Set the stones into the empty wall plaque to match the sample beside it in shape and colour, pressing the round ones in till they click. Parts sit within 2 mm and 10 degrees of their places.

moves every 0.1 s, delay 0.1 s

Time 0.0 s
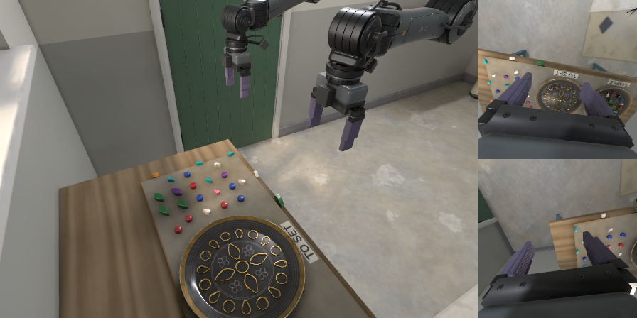C539 R495601466500600500544500410094e559535529 L546587377500600500544500410094e619540430

hold
B500500498
B499501493
B497503487
B496504480
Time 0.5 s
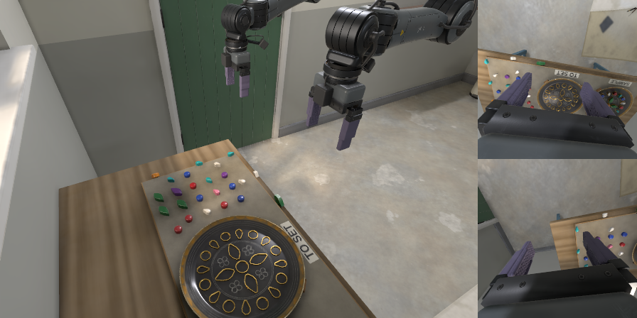C539 R495601467500600500543500410094e559535530 L544587378500600500543500410094e619540430

B495505473
B494506466
B493507459
B492508454
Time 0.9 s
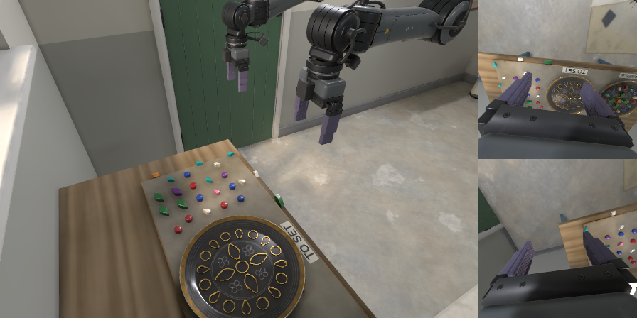C539 R495601478500600500535500406094e564535533 L536587385500600500535500406094e616540429

B492510449
B491511443
B490512438
B488512434
